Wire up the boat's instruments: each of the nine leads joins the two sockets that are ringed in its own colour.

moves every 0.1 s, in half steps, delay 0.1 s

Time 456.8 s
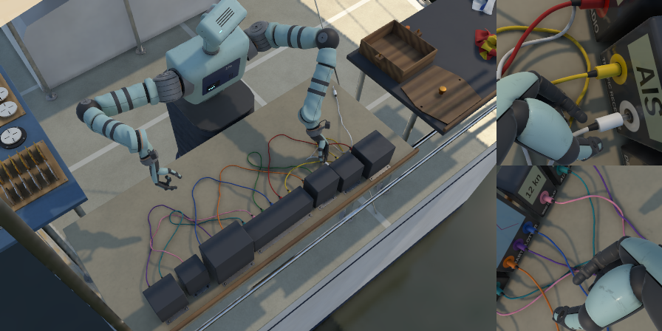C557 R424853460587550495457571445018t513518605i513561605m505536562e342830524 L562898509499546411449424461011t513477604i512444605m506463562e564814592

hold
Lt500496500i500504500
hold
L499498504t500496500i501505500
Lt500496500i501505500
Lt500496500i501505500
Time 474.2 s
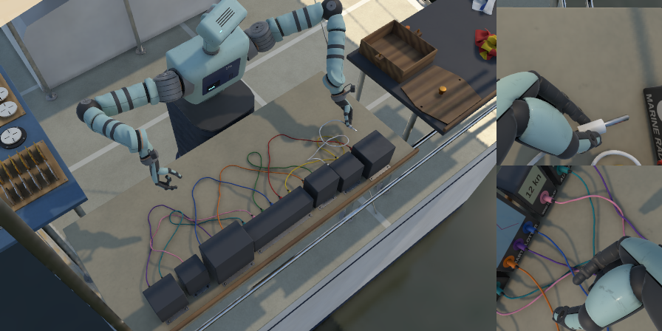C557 R424853460587550495456571445018t513518605i513561605m505536562e342830524 L592895550502546411449424459003t514472605i513451605m506463553e573818640

L526512456
L522502464
L513496481t501490497i502510497
Lt500491497i501508497
Lt500494498i500505498
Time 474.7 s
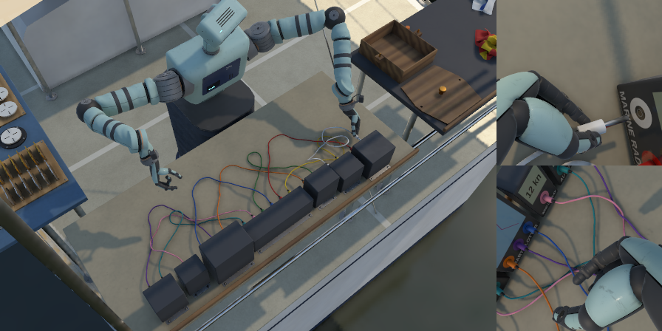C557 R424853460587550495456571445018t513518605i513561605m505536562e342830524 L598898540499546411449423461003t514472605i513450606m506463553e575821631

Lm500500501
Lt500495499m500500502
L500498500
L504500493
L507502488
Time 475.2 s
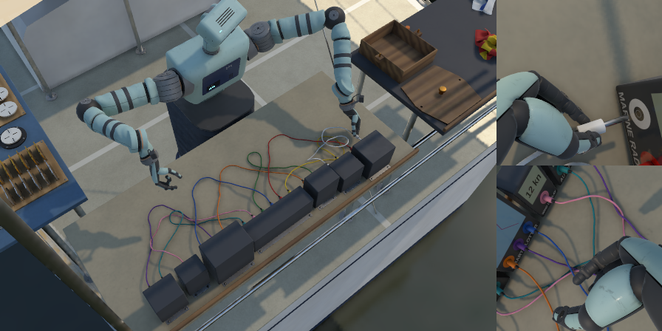C557 R424853460587550495456571445018t513518605i513561605m505536562e342830524 L599897540499546411449423461003t514472605i513450605m506463555e575821631

L509502489
L508498491
L506496492
L506496492
hold
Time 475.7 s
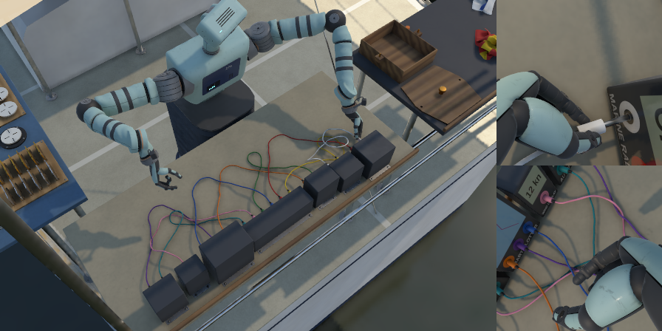C557 R424853460587550495456571445018t513518605i513561605m505536562e342830524 L601898536499546411449423461003t514472605i513450605m506463555e576821627

hold
L501496502
L504494501505504503500t501490497i502510497m500500501
L508490500509508508500t501487496i502513496m500500499
L509492495506508506500
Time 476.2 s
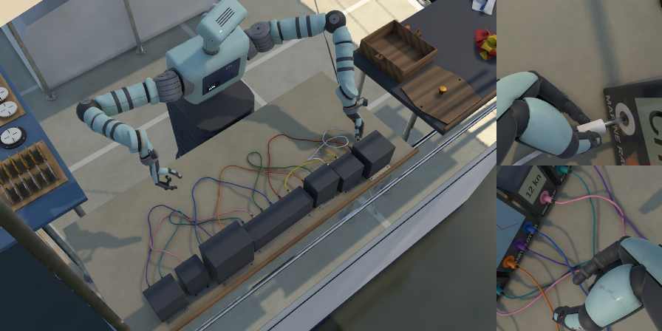C557 R424853460587550495456571445018t513518605i513561605m505536562e342830524 L602898536498547412449424461003t514472605i513450605m506463555e576821626

L508496491503504503500m500500498
L509496489
L510496486t503485495i503516494
L507496488t504482493i503518492e500498481
Lt505480492i504520491m500500499
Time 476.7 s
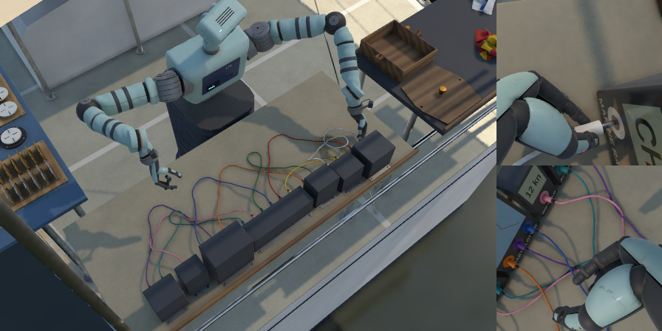C557 R424853460587550495457571444018t513518605i513561605m505536562e342830524 L604897534493550414450423460002t512471604i513450606m506463554e576821623

Lt505477490i505523489
Lt505475489i505525488
L501498498t504480492i504520491
Lt501493498i501507498
Lt500501500i500499500
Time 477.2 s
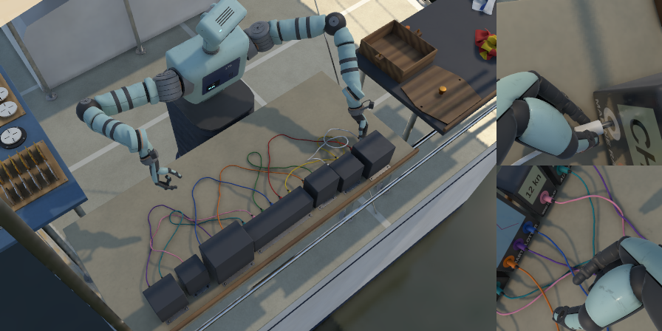C557 R424853460587550495456571445018t513518605i513561605m505536562e342830524 L604897533493550414450423460002t512471604i513450605m506463553e575821622

Lt501502500i500499500
Lt501502500i500498500
Lt501502500i500498500
Lt500504500i499496500m500500502
Li500497500m500500503
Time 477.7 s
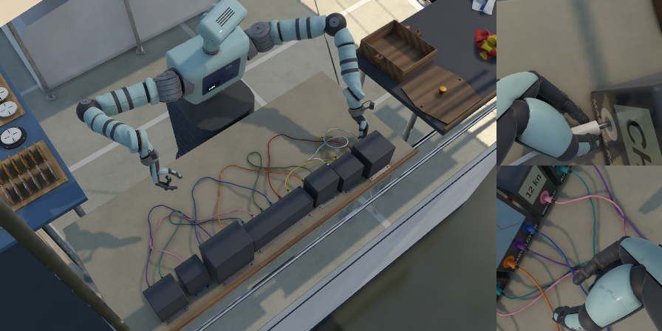C557 R424853460587550495456571445018t513518605i513561605m505536562e342830524 L605897532493550414450423460006t512474604i513447606m506463553e575821621

hold
Lt501501500m499501506
Lm499500504
L492498509499498498500m500499504
L486498515497496497500m500500502
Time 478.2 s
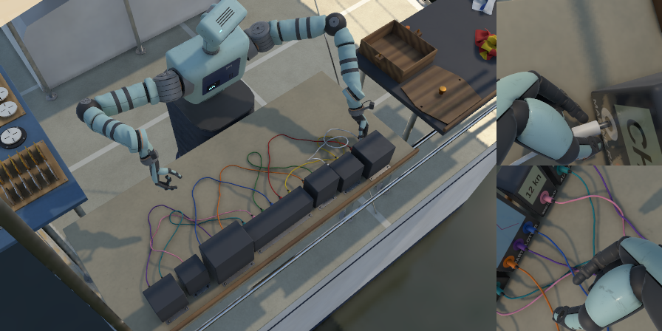C557 R424853460587550495456571445018t513518605i513561605m505536562e342830524 L604897532493550414450423460010t513477604i513444606m505463559e575821621

L484498517494496495500m500500502
L485498519494496495500
L484500517495496497500m500500502
L486500515495496497500
L490498509
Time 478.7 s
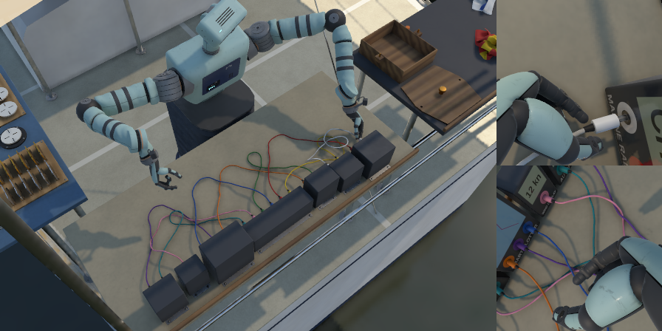C557 R424853460587550495456571445018t513518605i513561605m505536562e342830524 L601898537498546411449423461010t513477604i513444606m505463562e575820626

hold
hold
Lt500497500i500504500
Lt500495500i500506500
Li500507500
Lt500495500i501507500
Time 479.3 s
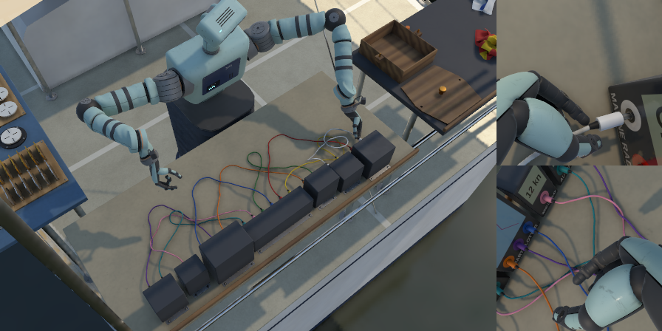C557 R424853460587550495456571445018t513518605i513561605m505536562e342830524 L600898537499545411449423461005t513474604i513448606m505463562e575820627

Lt500496500i501507500
Lt500496500i501507499
Lt500496500i500502499
L499496502t500495500
Lt500498499i501505499
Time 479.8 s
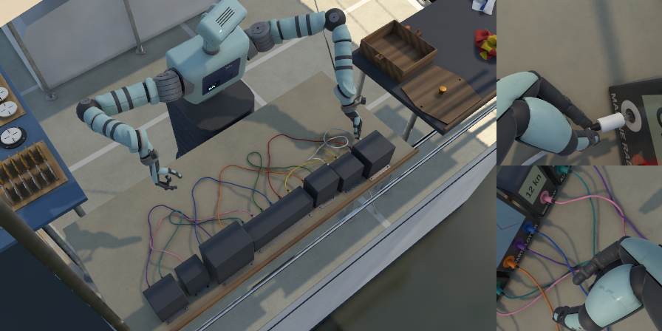C557 R424853460587550495456571445018t513518605i513561605m505536562e342830524 L600898537499545411449423461000t513469605i513453606m505463562e575820627

Lt500495498i501510497m500500499
Lt501491496i503515495m500500497
Lt501488496i503515495
Lt501489496m500500497
Lm500500497
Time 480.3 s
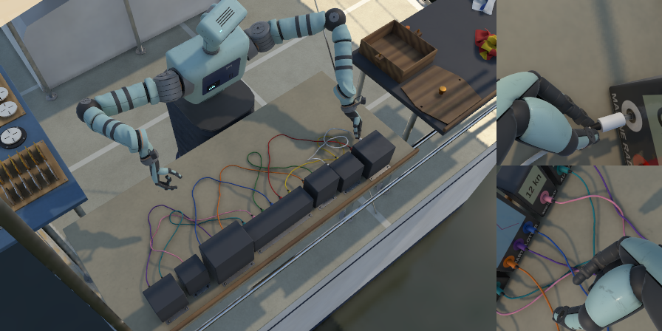C557 R424853460587550495456571445018t513518605i513561605m505536562e342830524 L600898538499545411449423461000t514468604i517455606m505463560e575820628

Lt500488496
L500496500m500500497
hold
L503496495
L507496489m500500498
L510494484
L513496481
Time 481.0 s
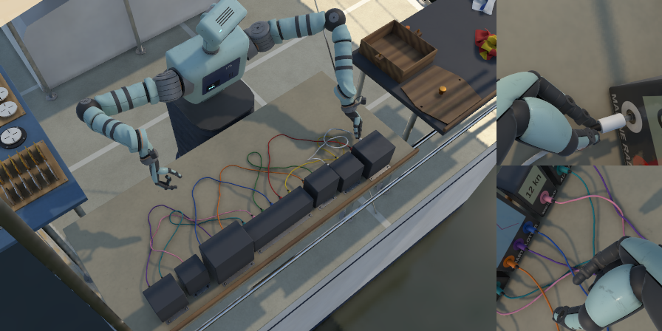C557 R424853460587550495457571444018t513518605i513561605m505536562e342830524 L600898537499546411449423461000t513469605i518456606m505463555e575820627

L513498479m500499498
L511496476
L513498473
L511498476e501500477
Li499512495e498498480
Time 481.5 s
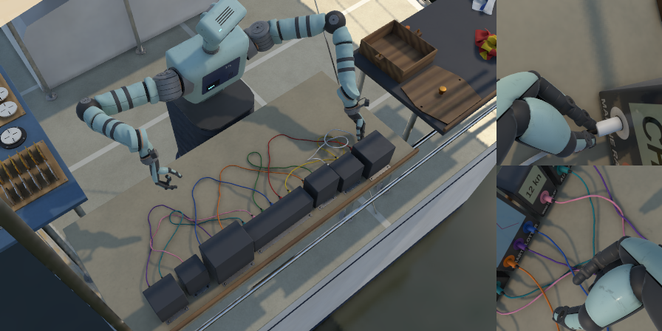C557 R424853460587550495456571445018t513518605i513561605m505536562e342830524 L603898535499546411449423461000t508470604i518458605m505462553e576821624

Lt506485496
L497496490t505492498i498505498m500501502
L491496499t506503500i498492501m500502506
L491498499t505511500i497482501m500501506
L491496499t505512500i498479500m500500505
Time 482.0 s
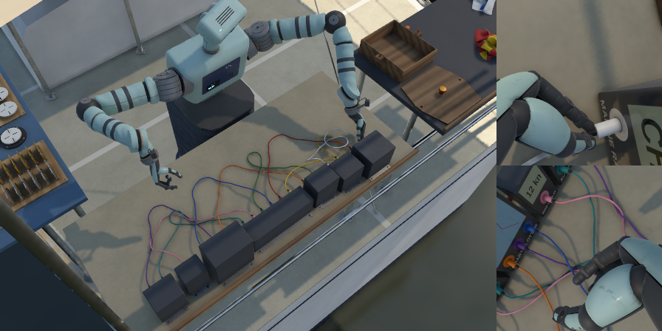C557 R425853460587550495456571445018t513518605i513561605m505536562e342829524 L603898535499546411449423461000t508471605i515457605m505463555e575820624

L492494502i498480498m500500505
L495494506t500504500i499493499m500500504
L496496507t500501500i500500499
L497496509
L495490518i500502500
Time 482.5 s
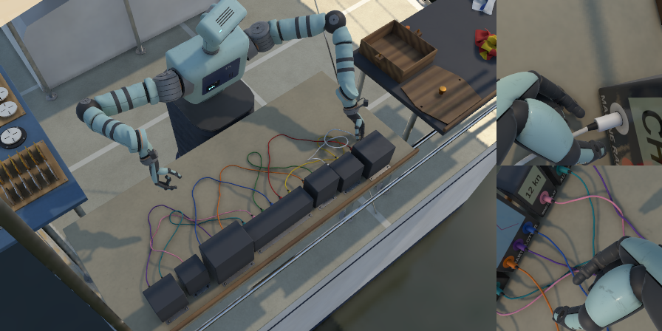C557 R424853460587550495456571445018t513518605i513561605m505536562e342830524 L602898535499545411449423461019t513482605i513437605m505464562e575820624

L493480531
L490464543
L488450550
L486438548
L484436543
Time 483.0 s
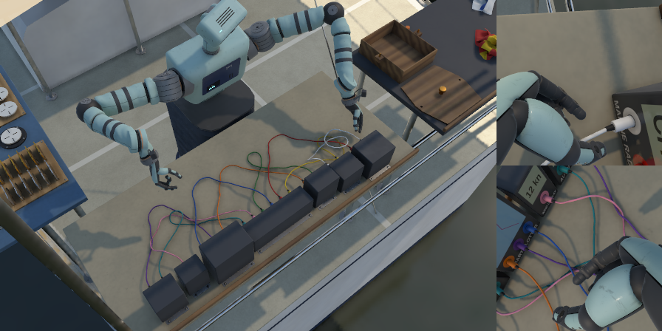C557 R424853460587550495457571445018t513518605i513561605m505536562e342830524 L600891543499545411449423461019t513482605i513439605m505464562e574817636

L489458526
hold
hold
hold
hold
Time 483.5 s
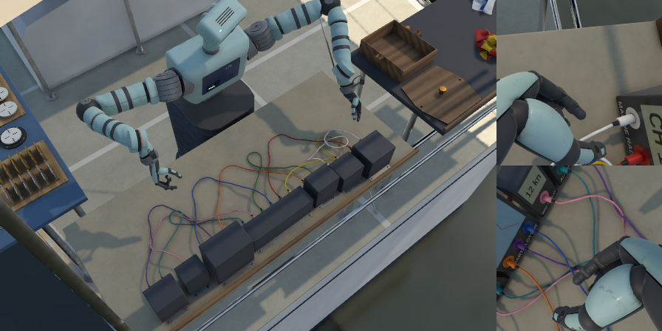C557 R424853460587550495456571445018t513518605i513561605m505536562e342830524 L598882549499545411449423461019t513482605i513439605m505464562e572815645

hold
L499494502
L501494502
hold
hold
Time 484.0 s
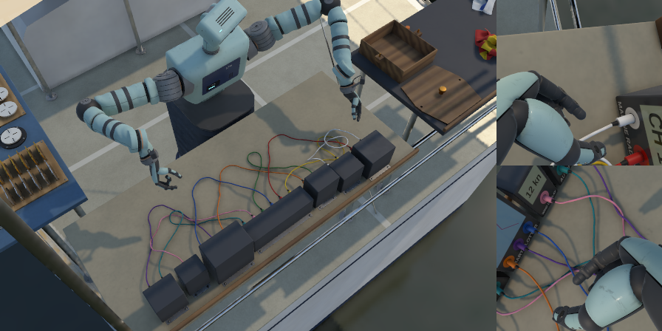C557 R424853460587550495456571445018t513518605i513561605m505536562e342830524 L598882549499545411449423461019t513482605i513439605m505464562e571815645

hold
L496458516499504498500
L495420533501508498500
L493410544501510498500
L491416551501510498500
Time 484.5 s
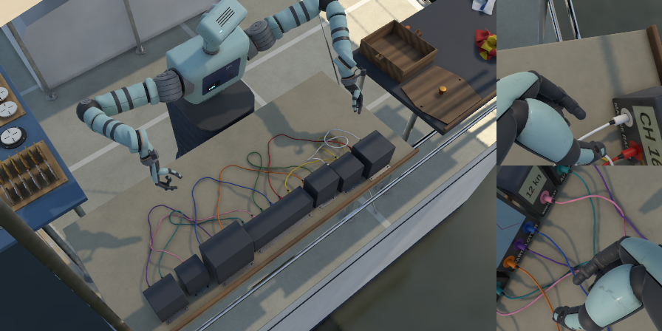C557 R424853460587550495456571445018t513518605i513561605m505536562e342830524 L598871554496546411446424463019t513482605i513439605m505464562e569814651

L490426564503512497500
L489438572503514497500
L487452581503514495500
L486466590503514495500
L485478595503516495500e452550569
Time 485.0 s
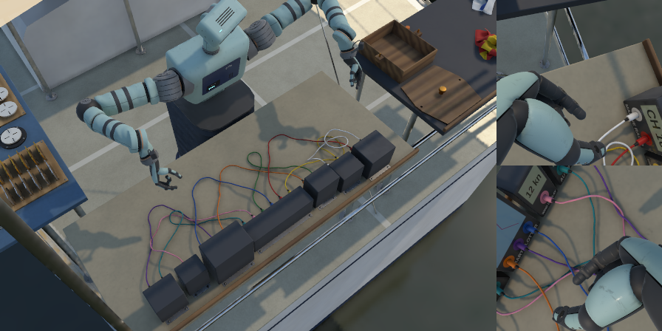C557 R424853460587550495457571445018t513518605i513561605m505536562e342830524 L594855573488548413439427468019t513482605i513439605m505464562e561821671

L488488590503516495500e453548558
L492494555501512498500
L496496520
hold
hold
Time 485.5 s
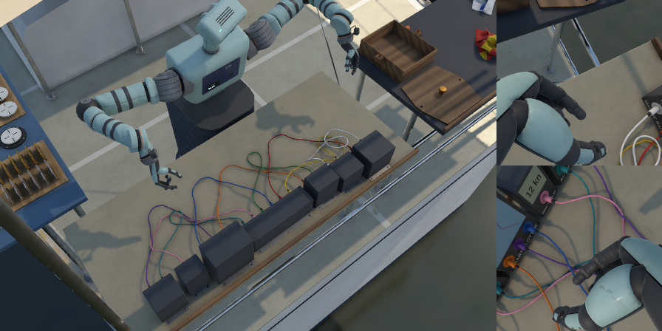C557 R424853460587550495456571445018t513518605i513561605m505536562e342830524 L592853588481550415435429473019t513482605i513439605m505464562e551830683

hold
hold
hold
hold
hold
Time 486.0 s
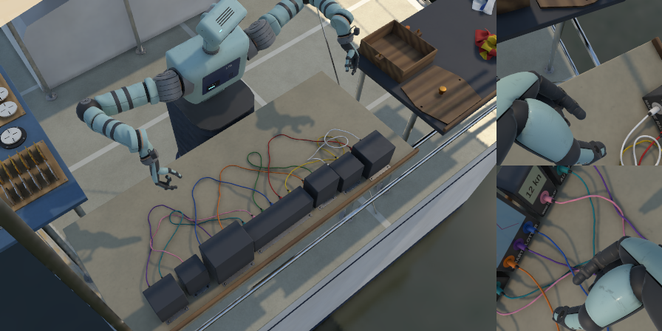C557 R424853460587550495456571445018t513518605i513561605m505536562e342830524 L592853588481550415435429473019t513482605i513439605m505464562e551830683

hold
hold
hold
hold
hold
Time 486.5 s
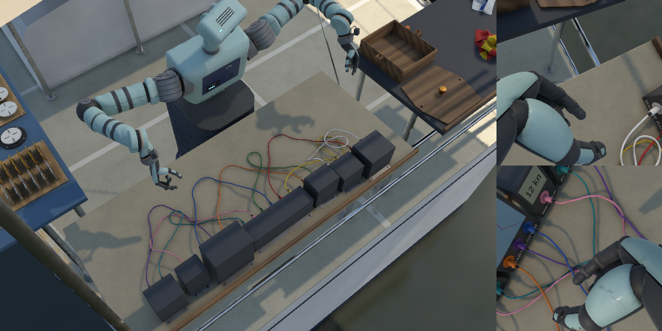C557 R424853460587550495456571445018t513518605i513561605m505536562e342830524 L592853588481550415435429473019t513482605i513439605m505464562e551830683

done
